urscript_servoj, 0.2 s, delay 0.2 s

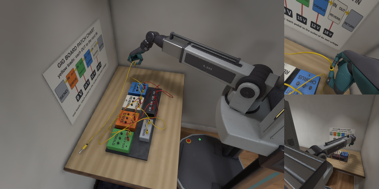R joints 21 92 106 22 -62 -21, 701 -165 226, -3 18 -98, 100 -3 -4, 0, tips 17 37 103, 21 60 105, 7 32 70, -8 29 64, -17 31 56. Torso joints 695. Base. Camera 322 685 902, 25 -64 -72, -94 -35 -1
servoj([0.3727, 1.6042, 0.106, 0.3814, -1.0896, -0.3684])
rq_move(255)
set_thumb([0.017, 0.037, 0.103])
set_index([0.021, 0.060, 0.105])
set_middle([0.007, 0.032, 0.070])
set_ring([-0.008, 0.029, 0.064])
set_little([-0.017, 0.031, 0.056])
set_torso([0.695])
set_base([0.000, 0.000, 0.0000])

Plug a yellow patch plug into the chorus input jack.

servoj([0.4815, 1.5734, 0.079, 0.6374, -1.2316, -0.3572])
set_thumb([0.019, 0.049, 0.096])
set_index([0.021, 0.050, 0.099])
set_ring([-0.009, 0.029, 0.063])
set_little([-0.016, 0.031, 0.057])
set_base([0.000, 0.000, -0.0002])
